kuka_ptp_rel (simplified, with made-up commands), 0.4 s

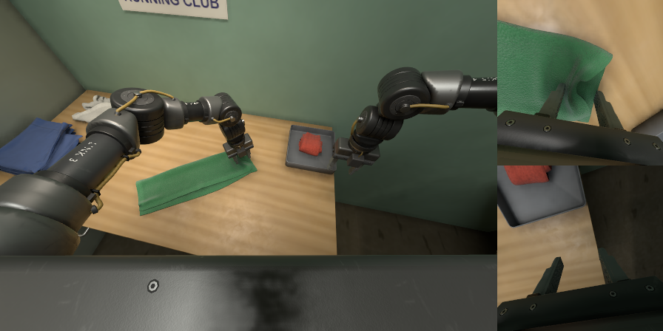R joints 99 47 -113 121 -73 -3 -3, 440 -311 1013, 0 0 -100, -26 -97 0, 60. L joints 78 3 -107 63 -59 -2 -5, 580 26 875, 7 -15 -99, 40 -90 16, 50. Torso joints 847. Base. Head 0 57. Camera 120 0 1531, 54 0 -84, 0 -100 0

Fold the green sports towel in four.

R: PTP_REL {A1 0.01, A2 -0.07, A3 0.01, A4 0.03, A5 -0.03, A6 0.01, A7 0.10}
L: PTP_REL {A1 0.27, A2 -6.57, A3 -3.16, A4 -9.98, A5 -5.57, A6 4.50, A7 -1.64}
L: GRIP(46.5)
